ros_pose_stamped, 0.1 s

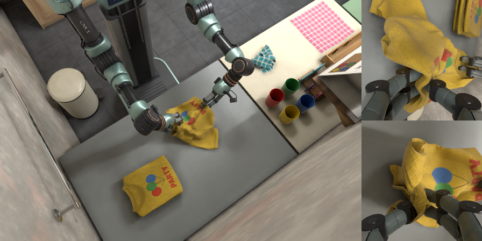R 507 -79 115, -3 50 -86, -4 86 50, 0, tips 0 -6 143, 12 7 145, -12 8 145. L 501 70 116, 4 -71 -71, 3 -71 71, 0, tips 0 8 147, 12 -6 148, -12 -6 149. Base. Camera 827 -259 1197, -28 18 -94, 52 86 1
right_pose: {position: {x: 0.5069, y: -0.0794, z: 0.1148}, orientation: {x: 0.024, y: -0.965, z: -0.260, w: 0.007}}
right_gripper: {position: 0.0000}
right_thumb: {thumb_x: 0.0000, thumb_y: -0.0056, thumb_z: 0.1430}
right_index: {index_x: 0.0115, index_y: 0.0071, index_z: 0.1450}
right_middle: {middle_x: -0.0115, middle_y: 0.0079, middle_z: 0.1453}
left_pose: {position: {x: 0.5010, y: 0.0699, z: 0.1163}, orientation: {x: 0.923, y: 0.022, z: 0.011, w: 0.383}}
left_gripper: {position: 0.0000}
left_thumb: {thumb_x: 0.0000, thumb_y: 0.0076, thumb_z: 0.1468}
left_index: {index_x: 0.0115, index_y: -0.0060, index_z: 0.1476}
left_middle: {middle_x: -0.0115, middle_y: -0.0057, middle_z: 0.1489}
base: {forward: 0.0000, left: 0.0000, turn_left: 0.000}

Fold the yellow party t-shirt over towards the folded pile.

right_pose: {position: {x: 0.5069, y: -0.0793, z: 0.1108}, orientation: {x: 0.024, y: -0.965, z: -0.260, w: 0.007}}
right_thumb: {thumb_x: 0.0000, thumb_y: 0.0042, thumb_z: 0.1380}
right_index: {index_x: 0.0115, index_y: -0.0008, index_z: 0.1415}
right_middle: {middle_x: -0.0115, middle_y: -0.0019, middle_z: 0.1410}
left_pose: {position: {x: 0.5010, y: 0.0710, z: 0.1123}, orientation: {x: 0.923, y: 0.022, z: 0.011, w: 0.383}}
left_thumb: {thumb_x: 0.0000, thumb_y: -0.0090, thumb_z: 0.1389}
left_index: {index_x: 0.0115, index_y: 0.0072, index_z: 0.1420}
left_middle: {middle_x: -0.0115, middle_y: 0.0100, middle_z: 0.1418}
base: {forward: 0.0000, left: -0.0001, turn_left: 0.000}
